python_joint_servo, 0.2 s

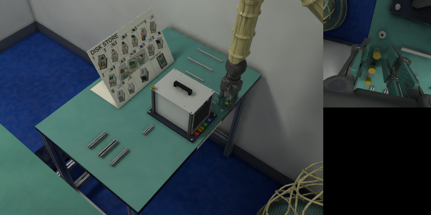R joints 131 16 -14 130 16 1 -93, 499 -389 31, 0 0 -100, 83 -56 1, 34. Torso joints 693. Base. Camera 699 627 1187, 6 -63 -77, -99 -10 0
arm.servo_j([2.293, 0.284, -0.242, 2.263, 0.285, 0.012, -1.630])
arm.gripper.move(0.034)
torso.move(0.693)
base.move(0.000, 0.000, 0.000)

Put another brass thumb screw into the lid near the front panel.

arm.servo_j([2.293, 0.284, -0.241, 2.264, 0.285, 0.013, -1.630])
arm.gripper.move(0.000)
base.move(0.000, 0.000, 0.001)
